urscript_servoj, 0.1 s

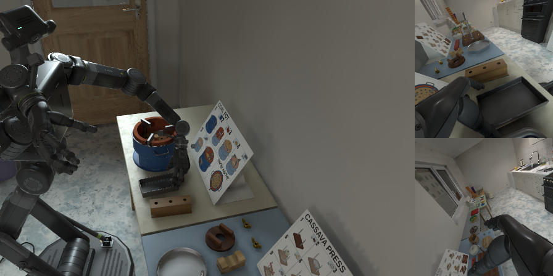R joints 43 121 6 133 77 -93 147, 299 -447 676, 88 -9 -46, -11 -99 -2, 96, tips 15 -12 123, 21 106 124, 4 106 125, -13 107 122, -28 104 102. L joints 63 32 -97 61 129 -50 -61, 451 127 49, -32 -12 -94, -33 94 0, 96, tips 15 12 123, 23 -101 126, 7 -106 126, -10 -40 66, -21 -39 60. Torso joints 374. Base. Camera 540 -1094 1194, 4 80 -60, 100 -1 5
servoj([0.7563, 2.1166, 0.1032, 2.3296, 1.3466, -1.6290, 2.5727]) # right
rq_move(0) # right
set_thumb([0.015, -0.012, 0.123]) # right
set_index([0.021, 0.106, 0.124]) # right
set_middle([0.004, 0.106, 0.125]) # right
set_ring([-0.013, 0.107, 0.122]) # right
set_little([-0.028, 0.104, 0.102]) # right
servoj([1.0931, 0.5634, -1.6922, 1.0670, 2.2453, -0.8709, -1.0579]) # left
rq_move(0) # left
set_thumb([0.015, 0.012, 0.123]) # left
set_index([0.023, -0.101, 0.126]) # left
set_middle([0.007, -0.106, 0.126]) # left
set_ring([-0.010, -0.040, 0.066]) # left
set_little([-0.021, -0.039, 0.060]) # left
set_torso([0.374])
set_base([0.000, 0.000, 0.0000])

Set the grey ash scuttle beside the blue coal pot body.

servoj([1.0523, 0.5383, -1.6758, 1.0167, 2.2449, -0.8682, -1.0982]) # left
set_index([0.024, -0.106, 0.124]) # left
set_ring([-0.010, -0.041, 0.066]) # left
set_little([-0.021, -0.039, 0.059]) # left
